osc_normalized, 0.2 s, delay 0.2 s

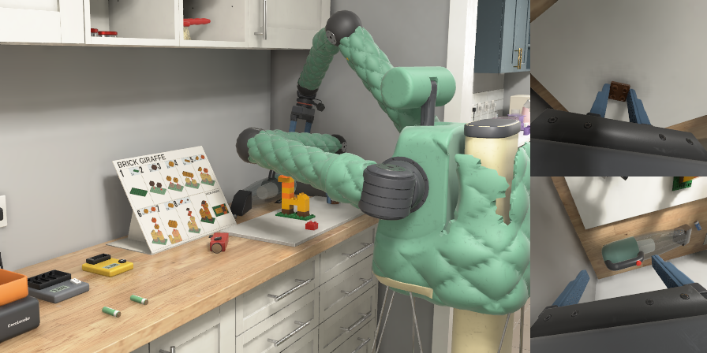R 732 -468 258, 11 14 -98, -1 99 14, 110. L 552 -426 35, 0 0 -100, 65 76 0, 31. Camera -544 1833 576, 52 -84 -18, -85 -53 0

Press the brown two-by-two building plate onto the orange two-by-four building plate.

[0.000, 0.003, 0.001, 0.000, 0.000, 0.000, -1.00, 0.048, 0.186, 0.210, 0.000, 0.000, -0.213, 0.60]
